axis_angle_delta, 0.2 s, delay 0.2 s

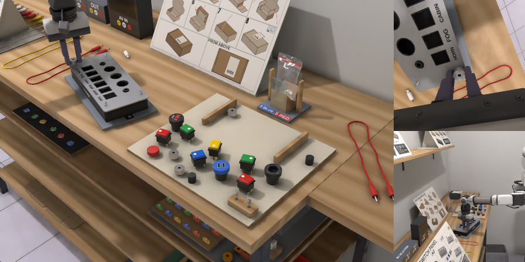R 657 268 70, -1 0 -100, -91 41 1, 21. Base. Camera -36 -823 736, 59 54 -60, 66 -75 -4

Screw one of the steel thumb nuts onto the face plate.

position: 0.0 0.0 -0.2; rotation: -0.01 0.01 -1.00 58.2; gripper: 0.0
